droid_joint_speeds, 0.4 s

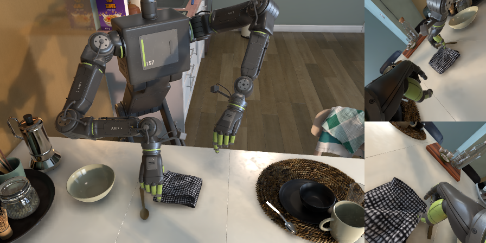R joints 45 39 -59 104 22 -89 77, 518 -210 42, -2 2 -100, 90 -43 -2, 25, tips 15 19 124, 15 75 126, 6 44 74, -10 40 65, -21 39 59. L joints 117 21 -146 100 -144 -3 -104, 505 38 127, 7 -12 -99, -49 86 -14, 18, tips 15 -24 125, 16 -69 126, 6 -44 74, -10 -40 66, -21 -39 59. Torso joints 382. Camera 1182 -425 814, -74 35 -58, 45 89 -4

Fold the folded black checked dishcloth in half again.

[0.01, -0.01, 0.01, -0.06, 0.01, 0.04, -0.03, 0.73, 0.000, 0.000, 0.000, 0.000, 0.000, 0.000, 0.000, 0.000, 0.000, 0.000, 0.000, 0.000, 0.000, 0.000, 0.000, 0.00, 0.00, 0.00, 0.00, 0.00, 0.00, 0.00, 0.82, 0.000, 0.000, 0.000, 0.000, 0.000, 0.000, 0.000, 0.000, 0.000, 0.000, 0.000, 0.000, 0.000, 0.000, 0.000, 0.000]
